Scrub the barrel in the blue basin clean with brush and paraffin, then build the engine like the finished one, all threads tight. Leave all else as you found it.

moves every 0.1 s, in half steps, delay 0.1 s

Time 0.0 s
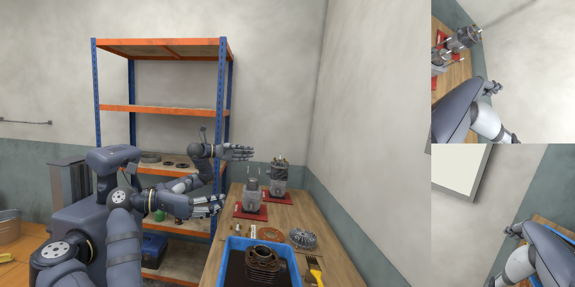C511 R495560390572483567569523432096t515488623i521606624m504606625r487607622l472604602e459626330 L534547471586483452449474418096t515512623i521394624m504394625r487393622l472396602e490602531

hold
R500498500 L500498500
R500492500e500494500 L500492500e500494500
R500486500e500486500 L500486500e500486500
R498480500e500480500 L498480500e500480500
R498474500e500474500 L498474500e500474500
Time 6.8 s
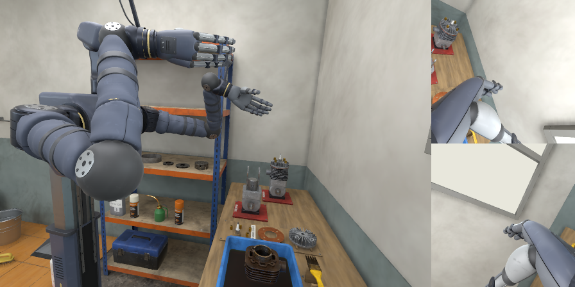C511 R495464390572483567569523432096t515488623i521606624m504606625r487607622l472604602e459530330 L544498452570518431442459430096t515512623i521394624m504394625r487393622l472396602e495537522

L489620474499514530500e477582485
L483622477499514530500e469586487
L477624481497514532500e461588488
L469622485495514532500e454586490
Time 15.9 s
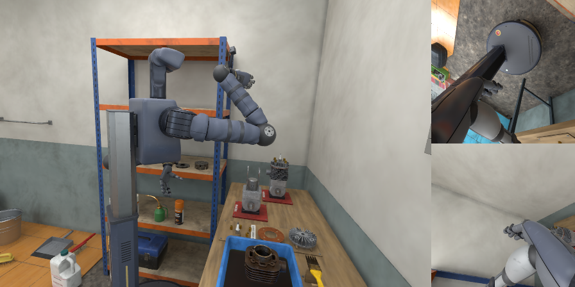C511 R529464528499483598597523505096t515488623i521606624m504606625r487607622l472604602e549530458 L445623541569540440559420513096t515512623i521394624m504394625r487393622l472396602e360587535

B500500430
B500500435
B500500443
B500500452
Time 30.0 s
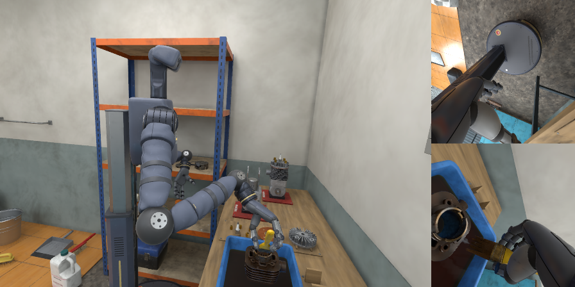C511 R542609397490582443599500483031t515525624i521571625m504570625r487565622l473588610e463581375 L465623529542540419560420491096t515512623i521394624m504394625r487393622l472396602e381587553

R524530497
R544558492
R536556492
R514542497
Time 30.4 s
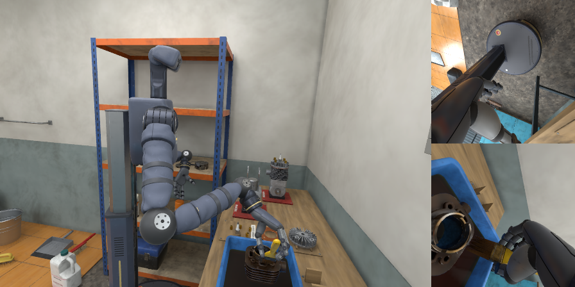C511 R548616396490582443599501483031t515525624i521571625m503570625r487565622l473588610e465583377 L465624530542540419560420491096t515512623i521394624m504394625r487393622l472396602e381587553

R480524503
R450510510
R438506511
R446504508
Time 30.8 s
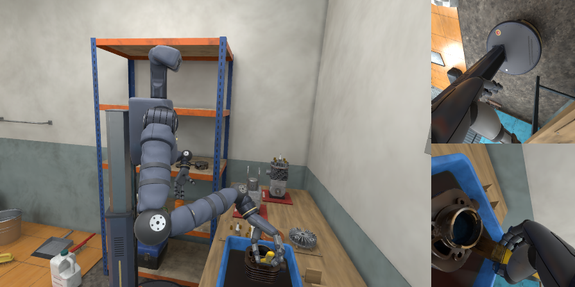C511 R542621397491582444599499483031t515525624i520571625m503570625r487565622l473588610e461584378 L465624530542540419560420491096t515512623i521394624m504394625r487393622l472396602e381587553

R490504500
R538504492e530500505
R554502492
R540502494
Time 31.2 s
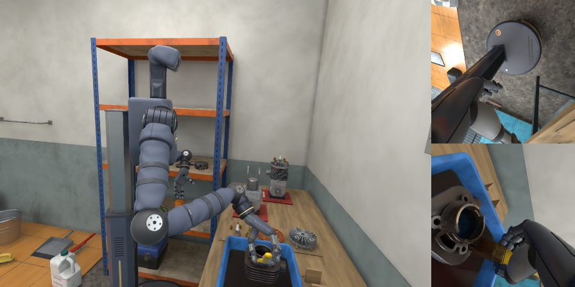C511 R543621397491582444599500483031t514525624i520570625m503571626r487566622l473588610e460583377 L465623530542540419560420491096t515512623i521394624m504394625r487393622l472396602e381587553

R492504500
R454502506t506542481
R454502508
Rr501496498
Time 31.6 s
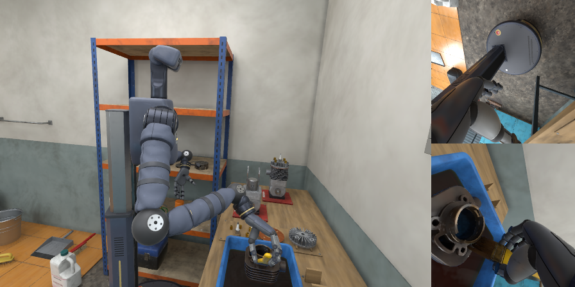C511 R542621397491582444599500483031t514524624i520570625m503570626r487565622l473588610e460583377 L465624530542540419560420491096t515512623i521394624m504394625r487393622l472396602e381587553

R520504497
R548504490
Rr500493498
R498502500
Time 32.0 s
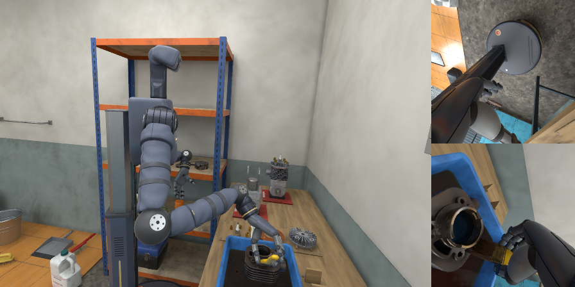C511 R545621396490582444599500483031t512523624i521569625m503570626r488567622l473588610e461583378 L465624530542540419560420492096t515512623i521394624m504394625r487393622l472396602e381587553

R462502508
R444502508
R474502503t505543480r501497499
R520502495
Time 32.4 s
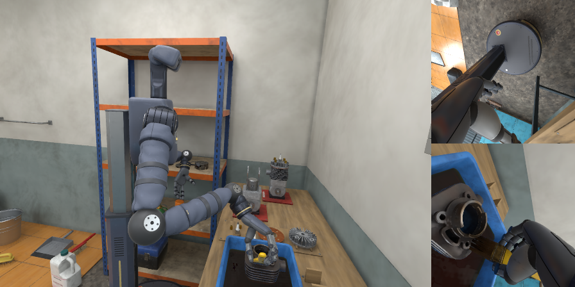C511 R538621397491582444599500483031t515523624i520569625m503569625r487564622l473588610e458583377 L465623530542540419560420491096t515512623i521394624m504394625r487393622l472396602e381587553

R554504492e538502506
R562504489
R542502492i499477492r500493498
hold
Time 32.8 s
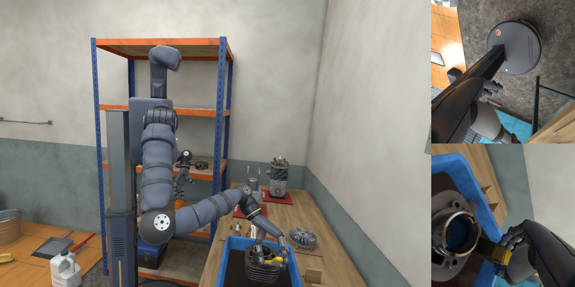C511 R549621396490582444599500483031t512523624i521569625m503569626r488566622l473588610e464583378 L465624530542540419560420491096t515512623i521394624m504394625r487393622l472396602e381587553

hold
Rt508544480r501496498
R496494500
R478462501
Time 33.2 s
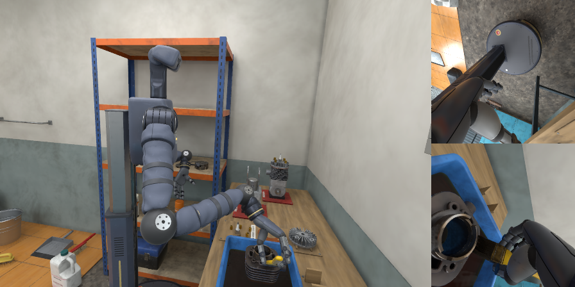C511 R549621396490582444599500483031t514523624i519569625m503569625r487564621l473588610e465584379 L465623530542540419560420492096t515512623i521394624m504394625r487393622l472396602e381587553

R460430498t505543481r500495499
R459436484498500498500
R471468469498502498500
R485520469i501474491r500499500
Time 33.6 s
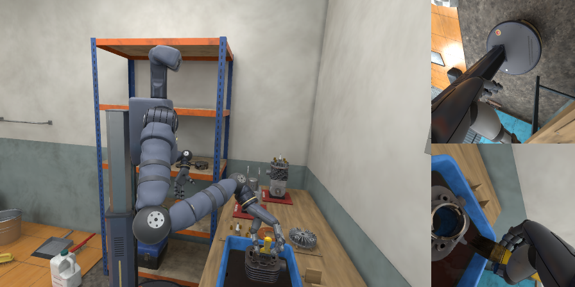C511 R543610394491582443599499483031t517524624i519570625m503569625r487563621l473588610e462580374 L465623530542540419560420492096t515512623i521394624m504394625r487393622l472396602e381587553

R495564480500502502500
R500582492
R500584498
R500584500e491516514
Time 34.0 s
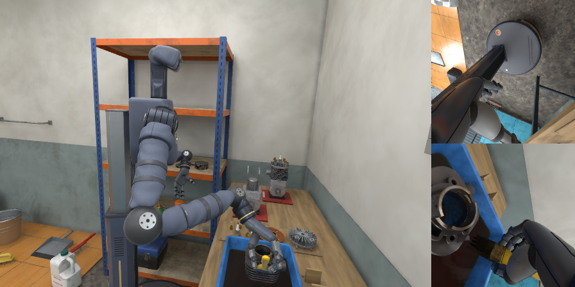C511 R541623389490582443598500482031t517524624i520570625m503569625r487563621l473588610e456580373 L465623529542540419560420491096t515512623i521394624m504394625r487393622l472396602e381587553

R500578500t502543481r500499500
R506548500
R510516500
R512500497
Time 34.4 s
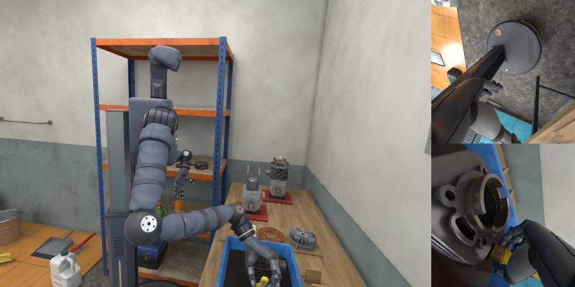C511 R541636389490582443598500482031t516524624i521570625m503569625r487564622l473588610e455584377 L465623529542540419560420491096t515512623i521394624m504394625r487393622l472396602e381587553

R510500498
R500498500
R492498502
R488490503
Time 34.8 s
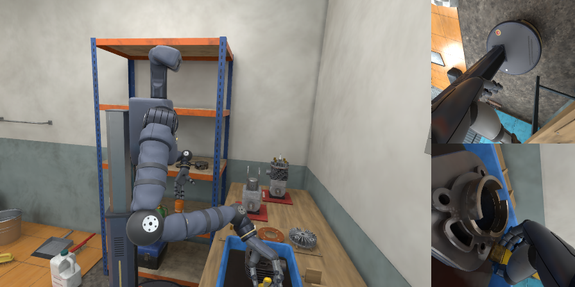C511 R542636389490582443598500482031t516524624i521570625m503569625r487564622l473588610e456584377 L465623530542540419560420491096t515512623i521394624m504394625r487393622l472396602e381587553

R488476503
R492446502
R498416500t502542481
R500400504500500500500
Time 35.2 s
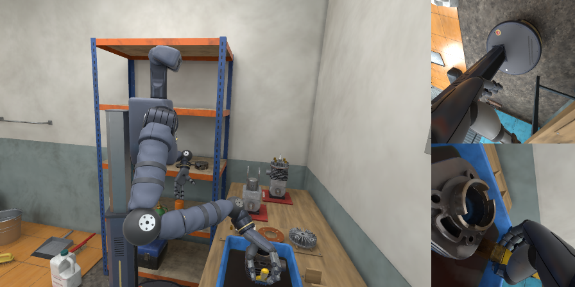C511 R540628390490582443598499482031t516524624i521570625m503569625r487564622l473588610e455582375 L465623529542540419560420491096t515512623i521394624m504394625r487393622l472396602e381587553

R502402510e525478481
R509430524500498500500e532492495
R516468535500496500500
R531514529500496502500
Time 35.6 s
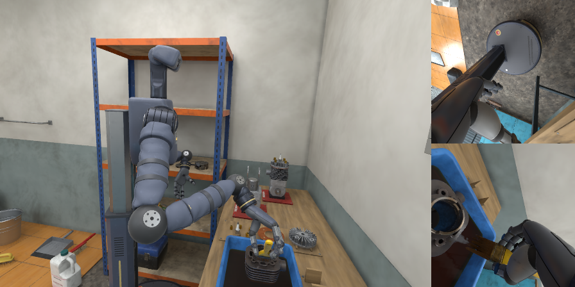C511 R541611392491582443599499483031t515524624i521570625m503569625r487564622l473588610e460578372 L465623529542540419560420491096t515512623i521394624m504394625r487393622l472396602e381587553

R543546514
R534552505500498500500
R516542499
R484526503
